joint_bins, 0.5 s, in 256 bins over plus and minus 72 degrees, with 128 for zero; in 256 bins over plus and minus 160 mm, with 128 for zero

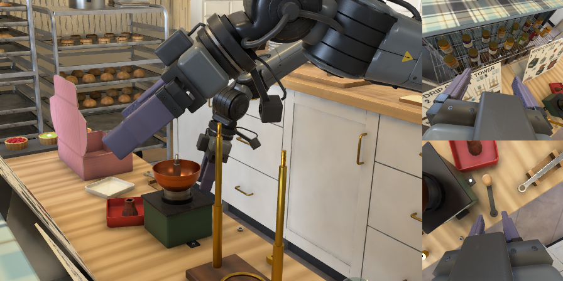R joints -31 27 11 86 -31 -34 34, 256 -458 76, 30 -1 -96, -4 -100 0, 40. L joints -20 -4 -8 132 1 -63 -9, 453 159 404, 75 -16 -64, -21 -98 0, 94. Torso joints 694. Base. Camera 469 706 564, -18 -93 -31, -98 19 1

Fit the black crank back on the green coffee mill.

131 127 125 121 132 131 124 109 128 128 128 128 128 128 128 255 128 128 128 128
